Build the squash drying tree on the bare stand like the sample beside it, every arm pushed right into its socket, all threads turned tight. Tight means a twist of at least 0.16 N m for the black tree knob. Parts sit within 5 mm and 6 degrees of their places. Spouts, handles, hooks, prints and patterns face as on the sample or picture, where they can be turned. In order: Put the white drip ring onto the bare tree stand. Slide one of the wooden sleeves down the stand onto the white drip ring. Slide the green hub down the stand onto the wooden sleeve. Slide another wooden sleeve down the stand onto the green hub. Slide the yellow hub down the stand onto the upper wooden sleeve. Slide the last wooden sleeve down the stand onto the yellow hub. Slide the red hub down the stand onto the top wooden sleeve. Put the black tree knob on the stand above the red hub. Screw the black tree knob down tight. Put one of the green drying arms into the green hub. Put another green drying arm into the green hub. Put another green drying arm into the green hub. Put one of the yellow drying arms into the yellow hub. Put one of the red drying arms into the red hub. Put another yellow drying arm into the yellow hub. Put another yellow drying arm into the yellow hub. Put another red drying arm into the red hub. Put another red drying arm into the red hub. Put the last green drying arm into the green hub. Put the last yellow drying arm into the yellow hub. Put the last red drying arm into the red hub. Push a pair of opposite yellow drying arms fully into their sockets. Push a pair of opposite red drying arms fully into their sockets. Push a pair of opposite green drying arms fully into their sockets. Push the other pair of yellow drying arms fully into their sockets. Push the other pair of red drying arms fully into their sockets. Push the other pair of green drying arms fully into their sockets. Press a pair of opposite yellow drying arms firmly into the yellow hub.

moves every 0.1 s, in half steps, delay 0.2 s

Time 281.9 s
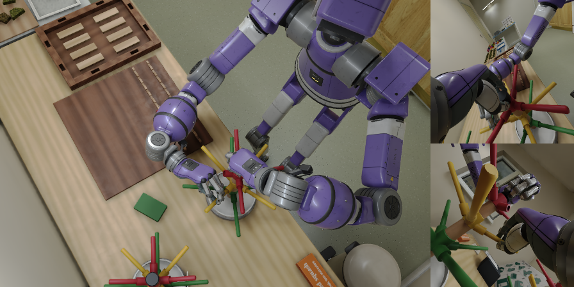C566 R522768326549554432561423483005t514536624i523556625m506557625r489543555e513768425 L536746341490598515569517429022t515473624i524436626m506434625r489457556e620737315

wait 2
Rt503520493i499490497m499491496
Rt501506498i500497499m500497499 Lt501474491i498515495m500514494
Rt500499500i500501500m500501500
Rt500499500i499501500m500501500
Rt500499500i499502500m500502500
Rt500498500i500502500m500502500
R499500497t500497499i500503499m500503499
Rt500498500
Rr500498505
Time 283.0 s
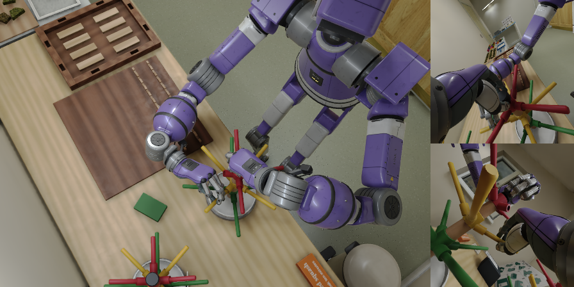C566 R522768327549554432561423483011t514533624i523559626m506559626r489543555e513768425 L536746341490598515569517430022t515473624i524436625m506434625r489457556e620737315

Rt501500500r501499505
R496500503t501501500r501499505
R485492515502500501500r500499506
R469488533507504504500r500499505
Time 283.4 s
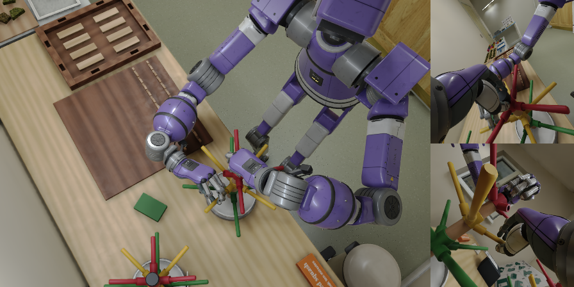C566 R522768326549554432561423483015t514531624i523561625m506562625r490541559e513768425 L536746341490598515569517430022t515473624i524436625m506434625r489457556e620737315

R443498549519514510500r500499504
R423516564533524515500
R419528580536528517500r500500501
R431534592537526515500e461486604
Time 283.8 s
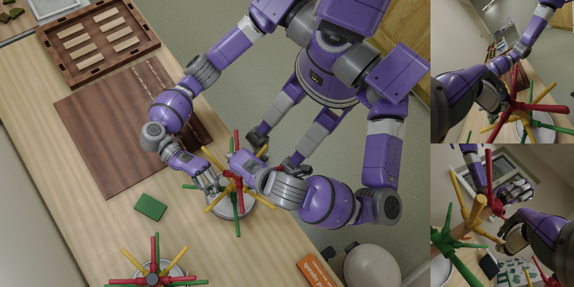C566 R515767333544560434563427476014t515532624i523561625m506562625r490540565e509767431 L536746341490598515569517430022t515473624i524436625m506434625r489457556e620737315

R443538603535522514500e468482612
R451538610533520511500
R462538611529516509500
R465536613528514506500
